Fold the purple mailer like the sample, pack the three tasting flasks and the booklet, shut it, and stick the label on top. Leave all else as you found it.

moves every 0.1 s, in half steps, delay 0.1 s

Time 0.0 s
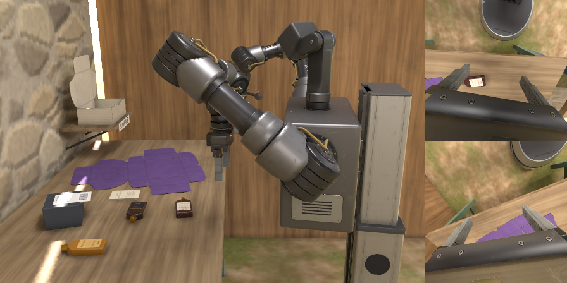C517 R524615665500600500479500402110e584530665 L504617545500600500479500402110e480527491

hold
R500496500 L500496500
R500488500e500490500 L500488500e500490500
R500478500e500478500 L500478500e500478500
R501466497e500466500 L500466500e498466501
R502456499e500458500 L501458497e500458500
R500446500e501450497 L501448497e502450496
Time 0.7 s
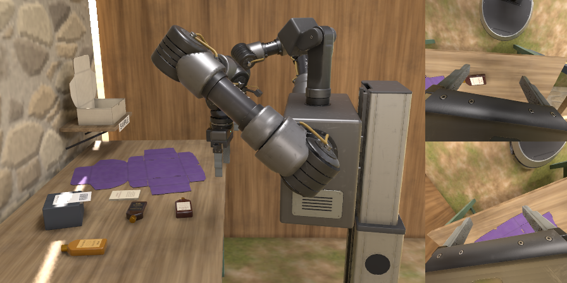C517 R524610665500600500479500402110e584523664 L504612546500600500479500402110e480521491

R500444500e502448496 L500444500e504448495
R499450498e501452497 L500450500e502452499
R500456500e500456500 L500454500e500456500
R500458500e500458500 L500458500e500458500
R500458500e500458500 L500458500e500458500
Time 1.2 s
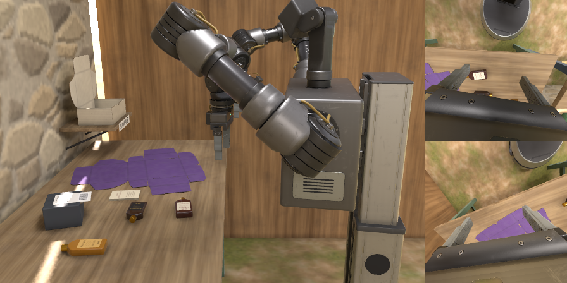C517 R524596665500600500479500402110e585511664 L504598545500600500479500402110e480509490

R500458500e500458500 L500460500e498458501
R500456500e500456500 L500458500e498456501
R500456500e500456500 L500456500e500456500
R500456500e500456500 L500456500e500456500
R501458497e500458500 L502458499e500458500
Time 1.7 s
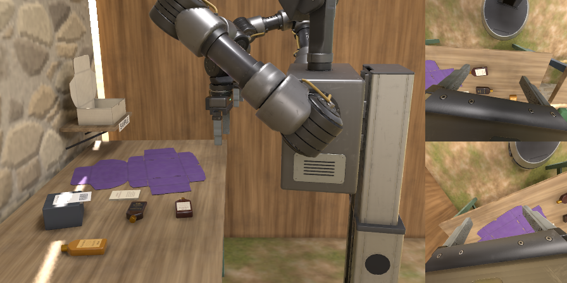C517 R524586665500600500479500402110e584500664 L504588546500600500479500402110e480498490

R501458497e500458500 L502458499e500458500
R500456500e500458500 L499456498e500456500
R500456500e500458500 L499456498e500456500
R500458500e500458500 L500458500e500458500
R500460500e500458500 L500460500e498460501
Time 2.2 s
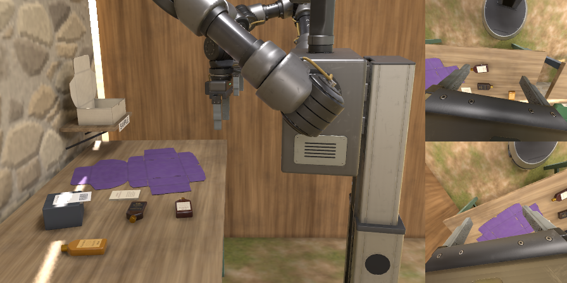C517 R524575665500600500479500402110e585489664 L504577545500600500479500402110e480487490

R500458500e500458500 L500458500e498458501
R500458500e499458503 L500458500e498458501
R501462497e498460504 L502464499e498460504
R501474497e499468506 L502474499e496468505
R500486500 L500486500e497482502
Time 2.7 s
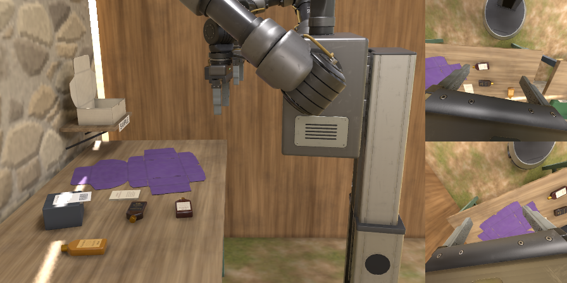C517 R524565665500600500478500402110e584479664 L504567545500600500479500402110e480477491

hold
hold
hold
hold
L501498497
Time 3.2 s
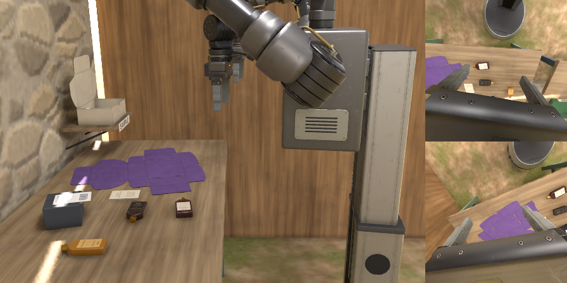C517 R524564665500600500479500402110e584479665 L504566546500600500479500402110e480476491

B500500502
B500500506
B500500512
B500500519
B500500525
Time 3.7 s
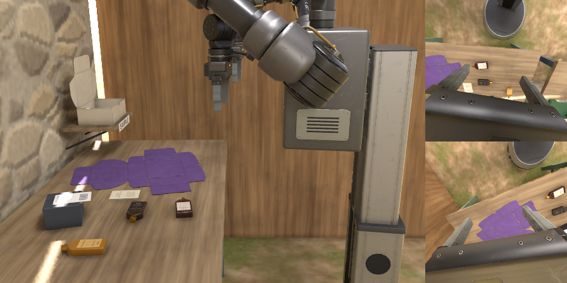C517 R518564663500600500482500402110e580479665 L503566543500600500482500402110e481476488

R498500497 B500500532
B500500537
B500500543
R499498498 L499500498 B500500548
B500500553
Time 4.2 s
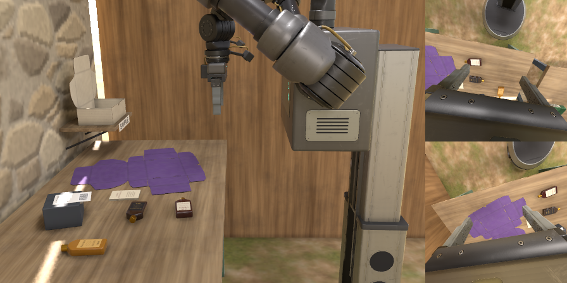C517 R498564652500600500497500400110e560479663 L501566531500600500497500400110e486476475

B500500559
B500500563
B500500568
R499498498 B500500572
B500500576
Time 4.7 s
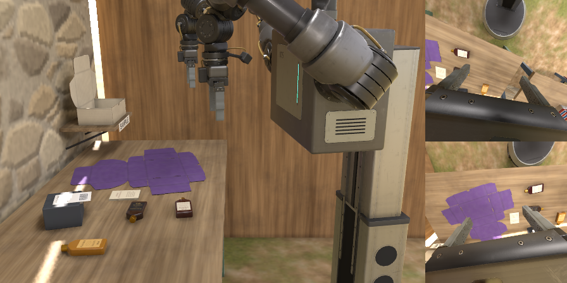C517 R472564632500600500518500402110e528479655 L500566514500600500518500402110e499476454

L501500497 B500500578
R501500497 B500500581
B500500585
B500500587
B500500589
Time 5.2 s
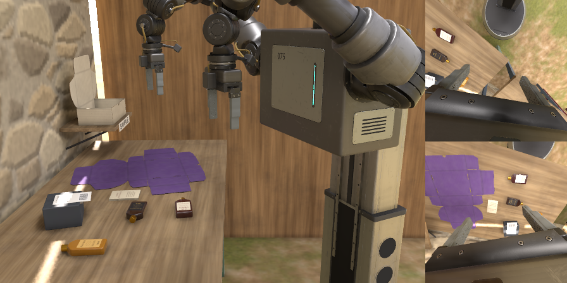C517 R444564596500600500546500411110e491479634 L506566491500600500546500411110e522476434

B500500589
R502498499 B500500591
B500500590
B500500590
B500500591
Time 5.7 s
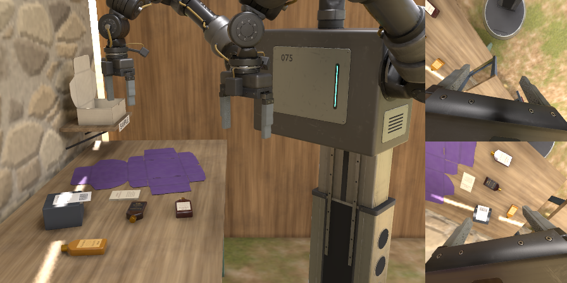C517 R426564544500600500574500433110e459478600 L521566467500600500574500433110e552476420

B500500589
B500500588
B500500585
B500500584
B500500582
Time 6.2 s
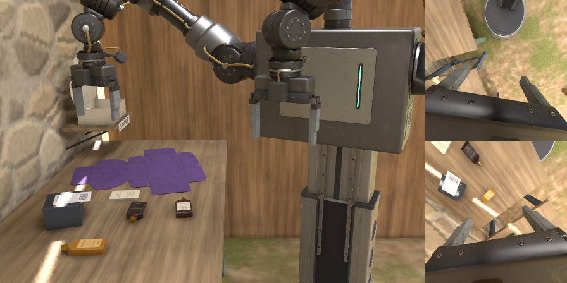C517 R427564496500600500591500458110e441478559 L540566452500600500591500458110e584476416

B500500579
B500500575
B500500569
B500500565
R499500503 B500500562
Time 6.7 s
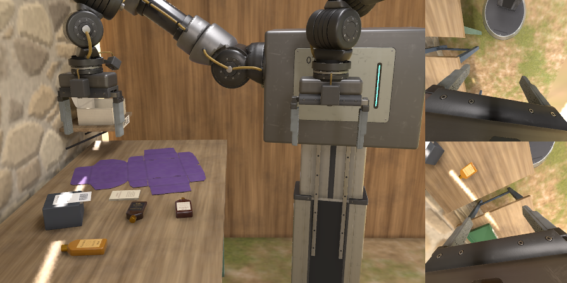C517 R437564461500600500598500481110e436478522 L557566445500600500598500481110e612476421

B500500557
B500500552
B500500546
R499500503 B500500541
B500500535
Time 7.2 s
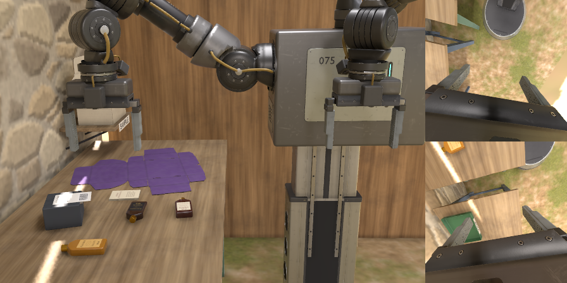C517 R450564436500600500600500498110e438479496 L571566442500600500600500499110e629476429

B500500529
L498498501 B500500522
B500500516
R498500504 L498500501 B500500510
hold
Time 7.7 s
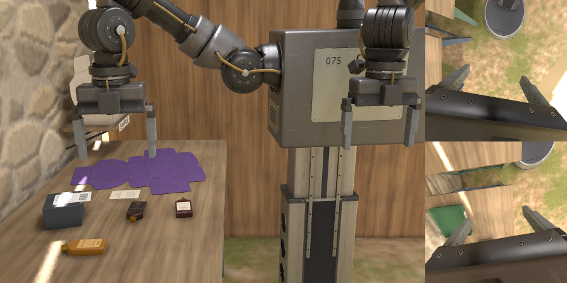C517 R456564427500600500600500506110e440479486 L577566441500600500600500506110e635476433

B496500501
B490500500
R501498502 B483500500
B477500500
B470500500
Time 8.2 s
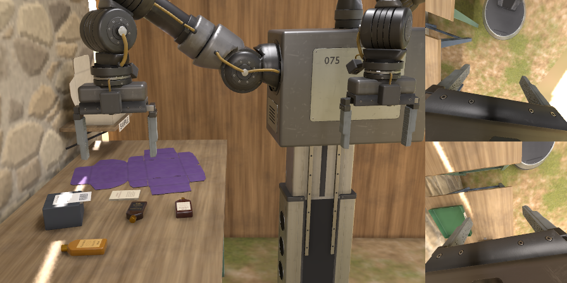C517 R456564433500600500600500506110e440479492 L576566447500600500600500506110e635476439

B463500500
B457500500
B451500501
B447500501
B442500501
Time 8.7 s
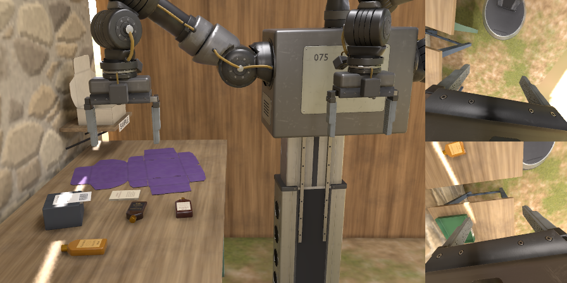C517 R454564455500600500600500506110e438479514 L575566470500600500600500506110e634476462

B437500501
B433500501
B430500501
B427500501
B425500501
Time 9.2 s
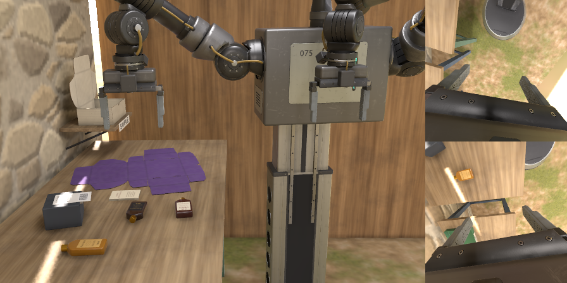C517 R453564490500600500600500507110e436479548 L573566504500600500600500507110e632476496

B424500501
B422500501
B423500501
B423500501
B424500501
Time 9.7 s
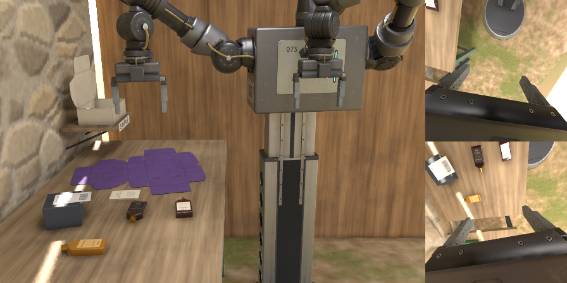C517 R450564529500600500600500507110e434479587 L570566544500600500600500507110e630476536

B425500501
B427500501
B430500501
B433500501
B437500501
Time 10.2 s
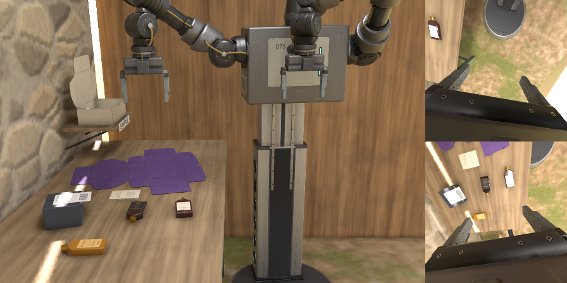C517 R448564566500600500600500507110e431479623 L568566581500600500600500507110e627476573

B442500501
B447500501
B453500501
B458500501
B464500500
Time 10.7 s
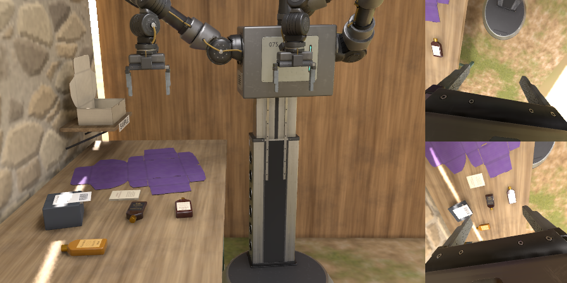C517 R446564592500600500600500508110e429479650 L566566608500600500600500508110e626476600

B470500500
B477500500
B483500500
B490500500
B496500499
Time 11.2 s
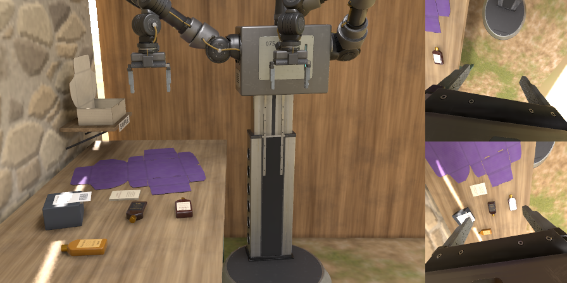C517 R445564603500600500600500508110e428479661 L566566619500600500600500508110e625476611

B500500495
B501500487
B501500478
R498500504 B500500470
L496498505 B500500463
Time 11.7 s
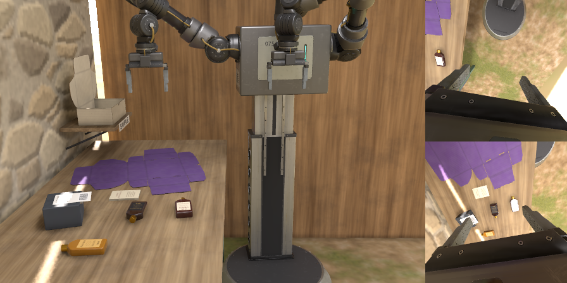C517 R439564611500600500600500501110e427479668 L560566618500600500600500501110e620476608

R498500504 B500500457
B500500451
R500500500 B500500444
B500500437
B500500432
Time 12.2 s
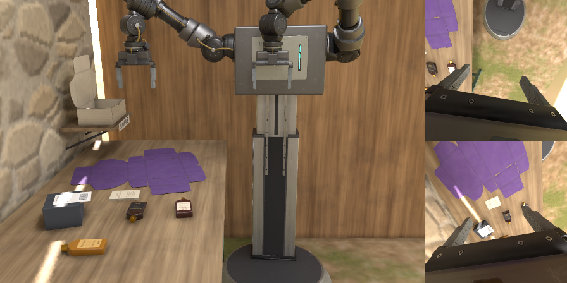C517 R426564634500600500599500484110e423479695 L547566621500600500599500484110e602476600

R498500504 B500500427
B500500423
L500500500 B500500419
L500500500 B500500417
R503498501 B500500414
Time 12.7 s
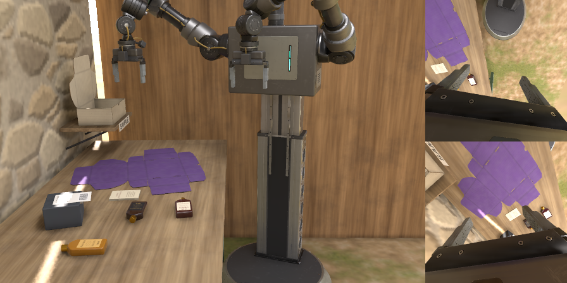C517 R414564676500600500591500457110e428479735 L526566630500600500591500458110e574476594

B500500412
B500500410
B500500410
B500500411
B500500413
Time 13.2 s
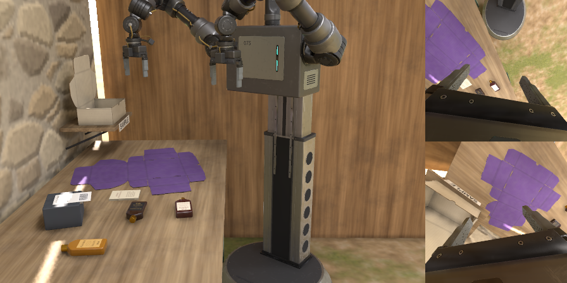C517 R416564730500600500571500429110e447479776 L506566648500600500571500429110e541476597

B500500415
B500500417
B500500420
B500500423
B500500428
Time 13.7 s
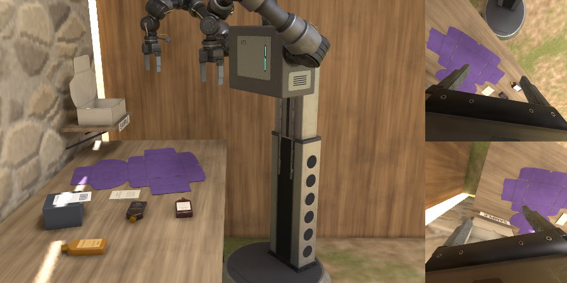C517 R431564772500600500547500412110e475479808 L494566668500600500547500412110e513476609

B500500435
B500500439
B500500445
B500500452
R499500498 B500500459
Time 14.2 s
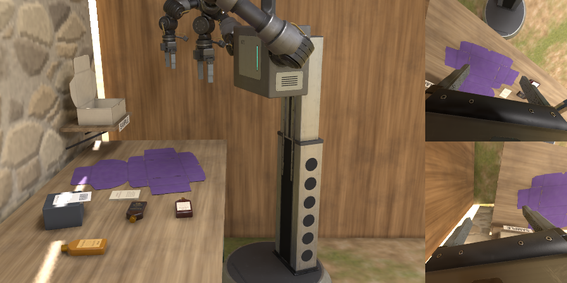C517 R447564795500600500530500405110e500479825 L490566682500600500530500405110e496476622

L501500497 B500500466
R498498497 B500500473
B500500481
B500500489
R499500496 L501500497
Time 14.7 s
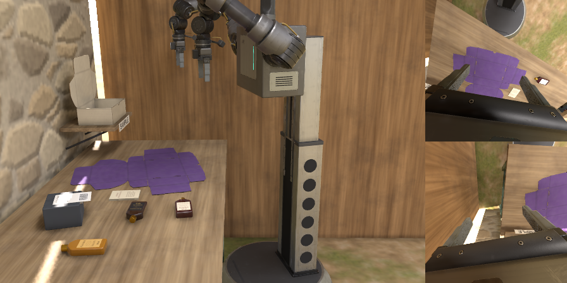C517 R456564806500600500522500402110e511479830 L489566689500600500522500402110e489476629

hold
hold
hold
hold
hold
R501502502
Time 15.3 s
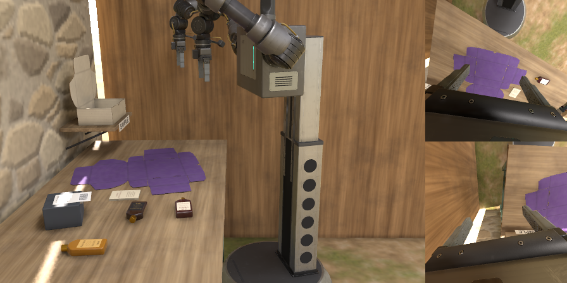C517 R456564805500600500522500402110e511479830 L489566688500600500522500402110e489476629

R502508503498496501500
R506518508494490502500
R509532513492484503500
R511546517491480504500
R513562513486474504500
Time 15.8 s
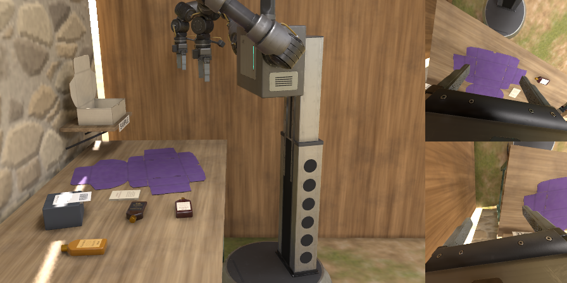C517 R457570807499600495531495405110e514486836 L489566688500600500522500402110e489476629

R513576506484466506500
R513588494482458509500
R513600477481450511500e509600542
R513610458480442513500e498616537
R510616436480434516500e487628531
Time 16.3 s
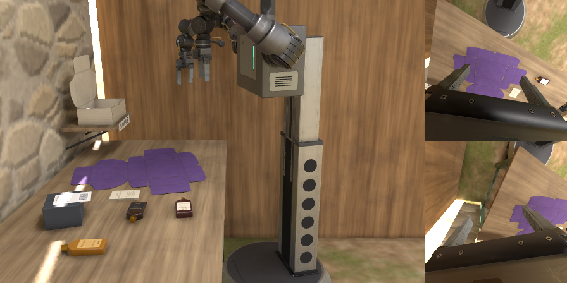C517 R461597803496597475570485431110e516510847 L489566688500600500522500402110e489476629

R503614411477428520500e475632519
R502608388477420523500e455630504
R502600366480414528500e440632490
R504588351481410532500e425624471
R506574340481406537500e416610457
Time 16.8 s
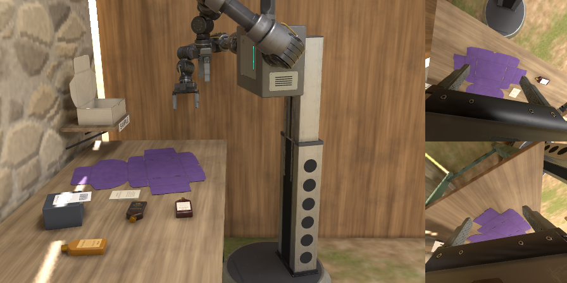C517 R462621775500590457599495491110e504543846 L489566689500600500522500402110e489476629

R511558341485404539500e407592444
R518546344487402542500e397572429
R520532354491404544500e397554422
R523524369491406544500e402536419
R526518384493410543500e409526414
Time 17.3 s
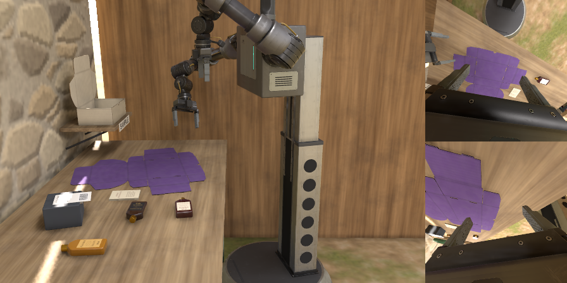C517 R466632737508587451568531566110e479561828 L489566688500600500522500402110e489476629

R526514406496416541500e415508417
R524508424500424539500e423494421
R520506441502434535500e435490428
R516506456501444531500e450488440
R512506468501452523500e461486449
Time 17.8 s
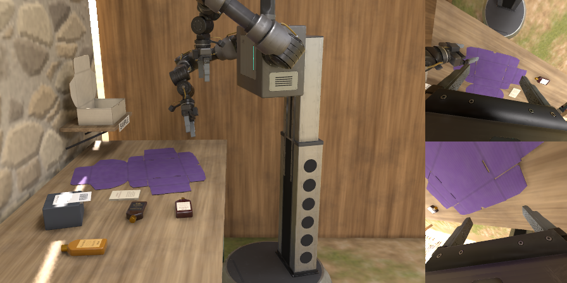C517 R472635718510589456502544590110e461561808 L489566688500600500522500402110e489476629

R507502478502464518500e470486462
R506502487501476512500e481488475
R503500493500488507500e491496487
hold
hold
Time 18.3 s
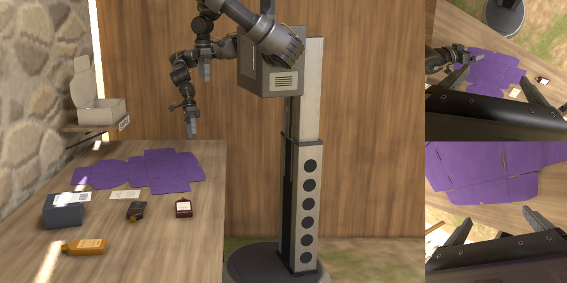C517 R473635714509591459480542588110e456558802 L489566688500600500522500402110e489476629

hold
R534522479500502500468 L469534490505480497500
R569544459500502500460 L438570479512458492500
R587558447502500499460 L419592470515446490500
R584556446502500499460 L416592467515446490500
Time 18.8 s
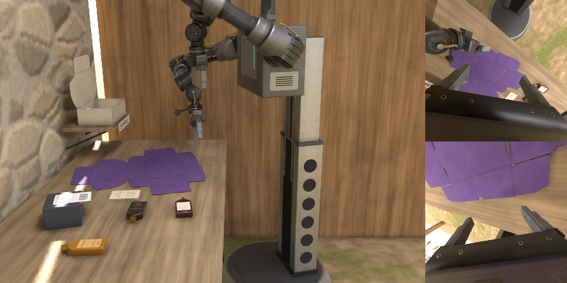C517 R486644707509591459481542589083e455568794 L477580684504600508548505412110e482488622

R588554448500500500460 L419590470514448493500
R586552452499500498460 L423588475514448493500
R571542462499500498460 L422588477514446493500
R547530473500502500460e513540458 L418588475513446491500
R523514484500502500463 L417590474513446491500
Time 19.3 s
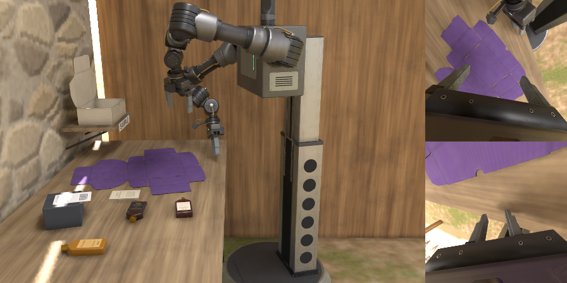C517 R503654697509591459482542589016e459585778 L457602677505597522583508444110e475511609

R508504494500500500500 L417588474514448493500
L418588475514448493500
L417588474514446493500
L417588474514446493500
L415588473514446493500
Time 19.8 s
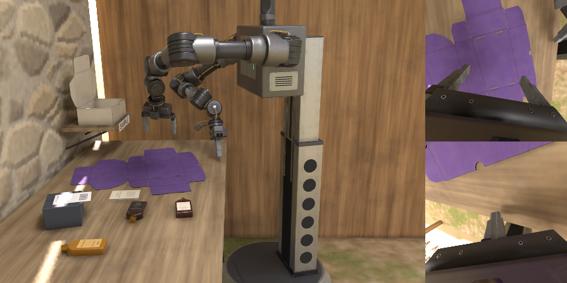C517 R504654697509591459481542589000e459586776 L436625670499594535599505488110e474534602

L415588473514446493500
L420590474513450494500
L440600482509464496500
L466606492506478498500
L484586498
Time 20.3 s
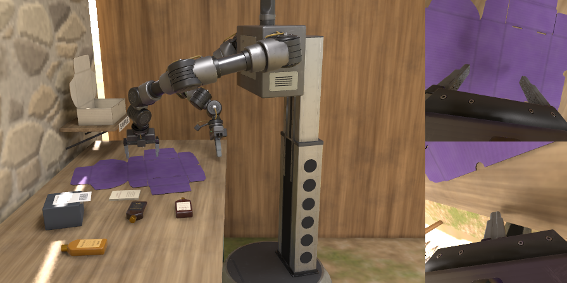C517 R503654697509591459481542589000e459586776 L421650665492591541598499521110e475555608

L496556501501496502500
R500500500 L497534502
L500532500
L500528500
L501524502
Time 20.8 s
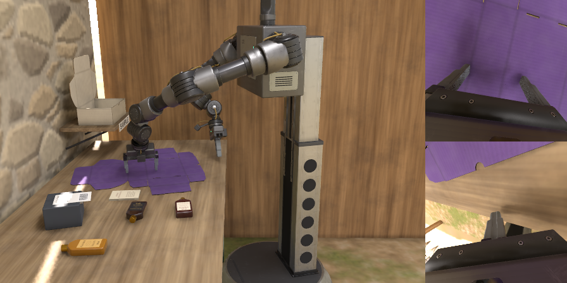C517 R503654697509591459481542589000e459586777 L421659665491591542598500521110e476563612

L501516502
L504516502
L522516504
L543516507
L562516509
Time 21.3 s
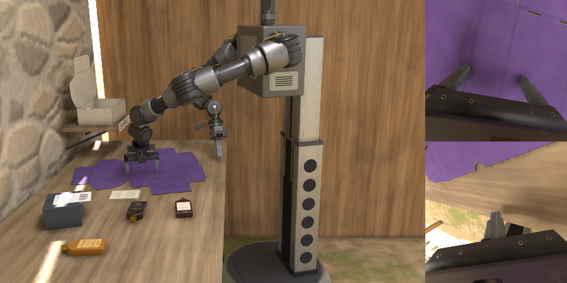C517 R503655697509591459482542589000e459586777 L425658666491590542598500522109e477563609

L567516510
L567516510
L567516510
L564516510
L566516509
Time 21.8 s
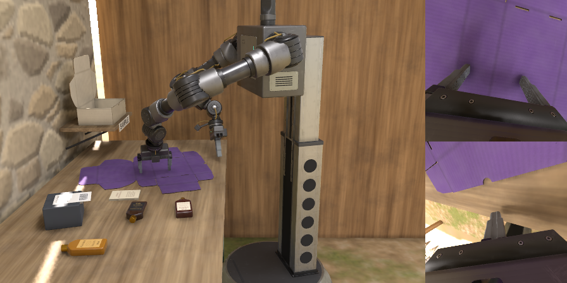C517 R503654697509591459481542589000e459586777 L438658668491590542598500522110e480564599

L564516510
L564516510
L545516506
hold
hold
